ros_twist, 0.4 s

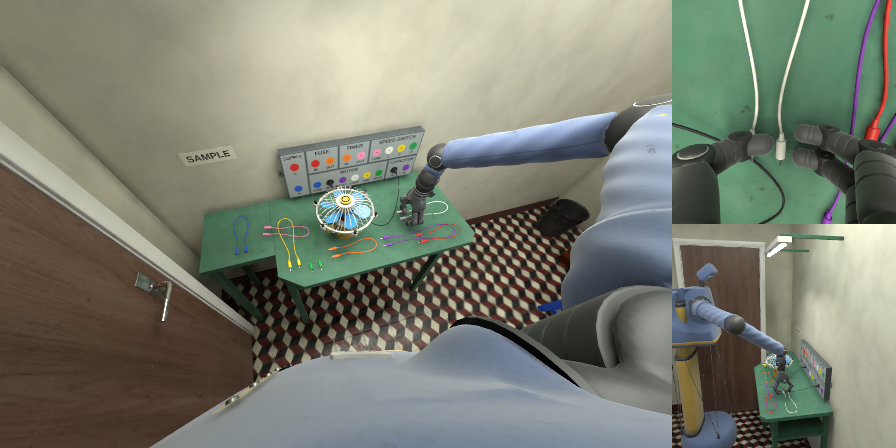R 714 -496 15, 8 4 -100, -99 -7 -9, 21, tips 0 -23 158, 15 21 160, -15 21 160. Base. Head -12 53. Camera 129 -25 849, 59 -13 -80, -22 -98 0

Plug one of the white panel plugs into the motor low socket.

twist: {linear: {x: -0.030, y: 0.000, z: -0.025}, angular: {x: -0.01, y: 0.18, z: 0.00}}
gripper: {position: 0.021}
thumb: {thumb_x: 0.000, thumb_y: 0.000, thumb_z: 0.000}
index: {index_x: 0.000, index_y: 0.000, index_z: 0.000}
middle: {middle_x: 0.000, middle_y: 0.000, middle_z: 0.000}
cmd_vel: {linear: {x: 0.000, y: 0.000}, angular: {z: 0.002}}
head: {pan: 0.00, tilt: 0.00}
